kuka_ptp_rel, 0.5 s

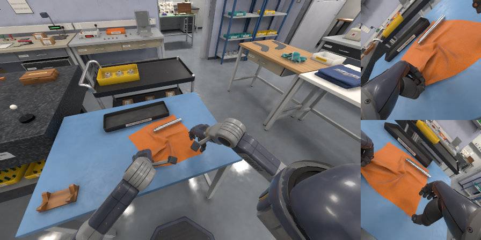R joints 75 45 -86 128 35 -83 26, 413 -195 871, 3 1 -100, 98 21 3, 59, tips 15 10 124, 21 83 125, 4 84 125, -12 84 122, -27 87 110. L joints 24 22 -76 116 -10 -98 53, 398 30 812, 3 0 -100, -100 -4 -3, 0, tips 16 -43 120, 21 -56 123, 4 -59 123, -12 -59 122, -28 -61 110. Torso joints 515. Base. Camera 109 -24 1378, 67 -20 -72, -29 -96 0

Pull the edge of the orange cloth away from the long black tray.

R: PTP_REL {A1 -0.05, A2 0.02, A3 0.04, A4 -0.01, A5 0.02, A6 -0.02, A7 0.02}
L: PTP_REL {A1 2.27, A2 -3.54, A3 -4.30, A4 2.70, A5 -5.81, A6 -3.36, A7 3.39}
L: GRIP(9.3)
L: SET_thumb({thumb_x -1.2, thumb_y 5.4, thumb_z 1.7})
L: SET_index({index_x 0.0, index_y -1.9, index_z 0.4})
L: SET_ring({ring_x 0.0, ring_y 3.6, ring_z 0.0})
L: SET_little({little_x -0.1, little_y 2.5, little_z 0.0})
